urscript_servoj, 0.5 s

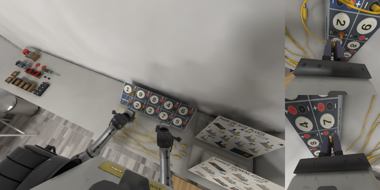R joints -22 -1 -25 126 -20 -78 -75, 308 -98 195, 49 0 -87, -87 -9 -49, 11. L joints -23 10 -20 125 -2 -69 -78, 314 137 177, 50 -16 -85, 84 -13 52, 11. Torso joints 590. Base. Head 20 69. Camera 212 19 913, 34 12 -93, 34 -94 0
servoj([-0.3917, -0.0145, -0.4377, 2.1905, -0.3575, -1.3555, -1.3060]) # right
rq_move(225) # right
servoj([-0.3933, 0.1692, -0.3460, 2.1840, -0.0275, -1.2043, -1.3578]) # left
rq_move(226) # left
set_torso([0.590])
set_base([0.000, 0.000, 0.0000])
set_head([0.3502, 1.2017])

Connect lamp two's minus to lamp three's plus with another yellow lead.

servoj([-0.3131, 0.0672, -0.3986, 2.0287, 0.0326, -0.9995, -1.3246]) # right
rq_move(255) # right
servoj([-0.2977, 0.2540, -0.3766, 1.9044, 0.3953, -0.7737, -1.4842]) # left
rq_move(254) # left
set_base([0.000, 0.000, -0.0003])
set_head([0.3529, 1.2015])
